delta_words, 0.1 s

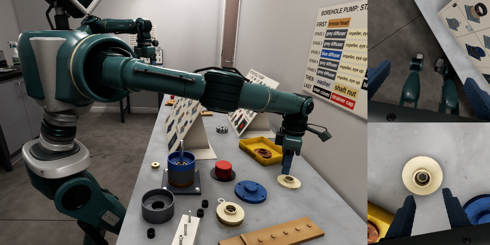R 335 395 619, -1 100 -1, -37 -1 -93, 41. L -182 176 1088, 0 100 0, 71 0 -71, 110. Base. Camera 457, 1 37 93, 100 -1 0

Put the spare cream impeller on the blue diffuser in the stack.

R right 11 down 2 tipaway 0 L right 0 B500500500
